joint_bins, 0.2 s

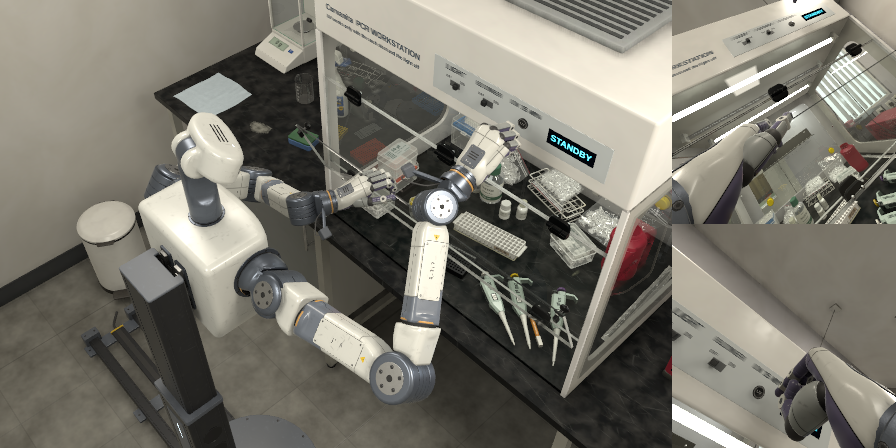R joints -38 95 85 112 50 -38 47, 521 -417 1660, 95 0 -31, 31 1 95, 0, tips 21 44 80, 18 48 125, 6 43 74, -10 40 66, -22 38 59. L joints 53 13 -72 127 -21 -79 62, 494 -108 1278, 73 -33 -59, -54 24 -81, 0, tips 65 -96 80, 23 -84 106, 4 -84 111, -13 -78 106, -31 -69 91. Torso joints 869. Camera -440 -1078 2587, 43 55 -72, 76 -65 -4

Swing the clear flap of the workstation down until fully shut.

128 128 128 128 128 128 128 0 128 128 128 128 128 128 128 128 128 128 128 128 128 128 128 114 126 113 140 108 116 127 0 128 128 128 128 129 128 128 128 128 128 128 128 128 128 128 128
